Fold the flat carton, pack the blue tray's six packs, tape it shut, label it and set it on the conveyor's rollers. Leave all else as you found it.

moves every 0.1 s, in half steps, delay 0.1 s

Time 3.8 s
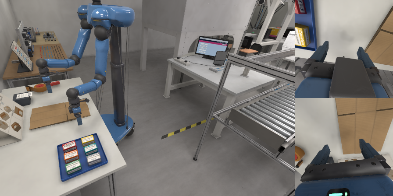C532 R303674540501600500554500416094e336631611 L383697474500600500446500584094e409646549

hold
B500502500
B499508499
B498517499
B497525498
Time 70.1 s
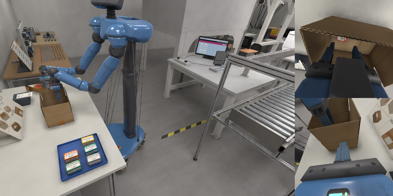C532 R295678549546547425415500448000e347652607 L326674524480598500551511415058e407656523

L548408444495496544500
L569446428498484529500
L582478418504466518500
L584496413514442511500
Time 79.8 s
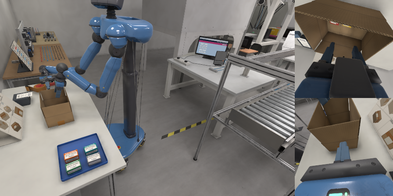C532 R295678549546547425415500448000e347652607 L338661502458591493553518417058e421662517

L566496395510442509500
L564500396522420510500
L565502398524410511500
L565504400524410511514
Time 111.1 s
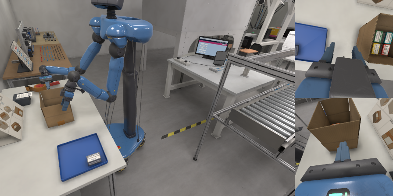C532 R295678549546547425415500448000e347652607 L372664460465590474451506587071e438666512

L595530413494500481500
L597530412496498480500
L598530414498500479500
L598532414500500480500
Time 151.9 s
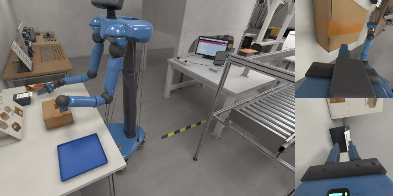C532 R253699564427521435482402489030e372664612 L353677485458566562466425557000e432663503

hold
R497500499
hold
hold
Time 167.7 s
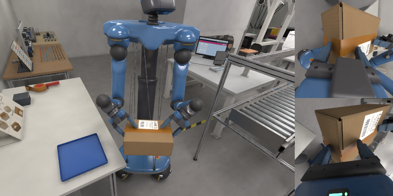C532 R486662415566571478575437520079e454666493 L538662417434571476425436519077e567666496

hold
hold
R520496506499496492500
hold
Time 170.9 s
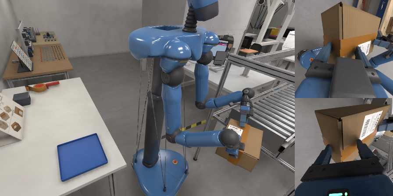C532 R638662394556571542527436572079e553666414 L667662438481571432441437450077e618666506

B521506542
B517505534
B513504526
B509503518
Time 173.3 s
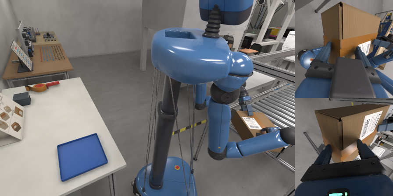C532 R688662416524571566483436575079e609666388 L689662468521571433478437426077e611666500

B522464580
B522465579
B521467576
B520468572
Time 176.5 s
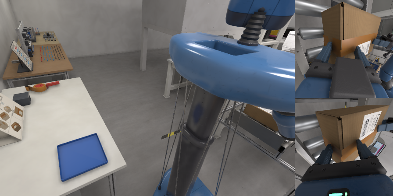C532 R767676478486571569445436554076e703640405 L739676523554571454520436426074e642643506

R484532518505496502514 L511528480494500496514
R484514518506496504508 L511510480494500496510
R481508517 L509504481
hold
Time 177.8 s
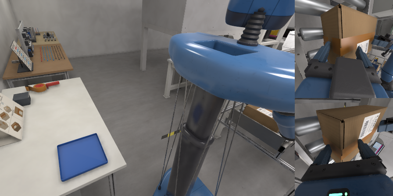C532 R767675475484569571445434551084e703640404 L737675525555569452519434427084e640644507

R435468450 L427468462
R415470445 L414468448
R411472445 L411472445
R411480445 L411480445
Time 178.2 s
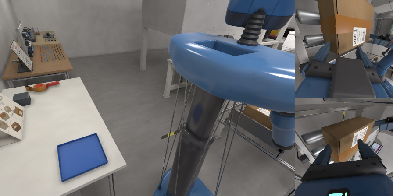C532 R748669464484569571445434551084e689653396 L718669514555569453519434427084e627655499

R412486444 L411488447
R412490444 L411492447
R411492445 L411492445
R409492446 L409490441
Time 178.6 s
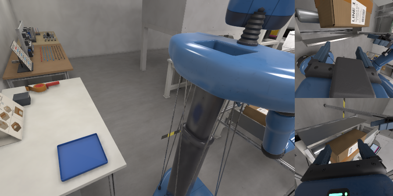C532 R732667453484569571445434551084e673662388 L701667504555569453519434427084e612663489

R409490446 L409490441
R409490446 L411492445
R417492449 L419494448
R447496469 L449496468
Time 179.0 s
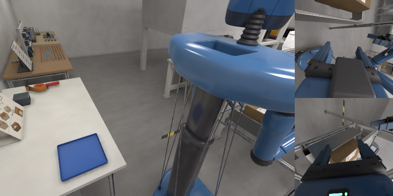C532 R711665441484569571445434551084e656666382 L681665491555569453519434427084e597667477

L482498488
hold
hold
hold
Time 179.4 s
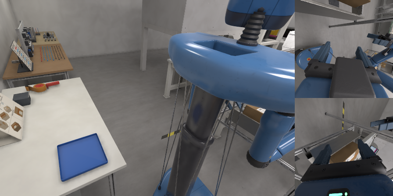C532 R710665441483569571445434551084e654667381 L680665491555569452519434427084e595667476

hold
R497498497
R496498495
L499500498
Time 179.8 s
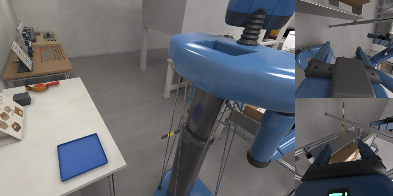C532 R710665440483569571445434551084e654667381 L680665491555569452519434427084e595667476

hold
L500500500
hold
hold
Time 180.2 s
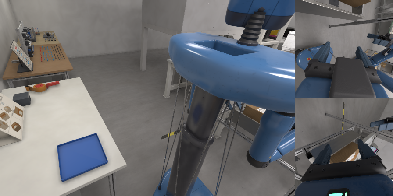C532 R710665440483569571445434551084e654667381 L680665491555569452519434427084e595667476

hold
hold
hold
hold
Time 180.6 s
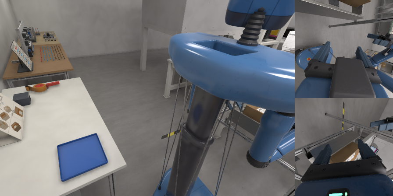C532 R710665440483569571445434551084e654667381 L680665491555569452519434427084e595667476

hold
hold
hold
hold
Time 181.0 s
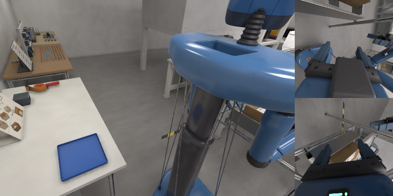C532 R710665440483569571445434551084e654667381 L680665491555569452519434427084e595667476

done
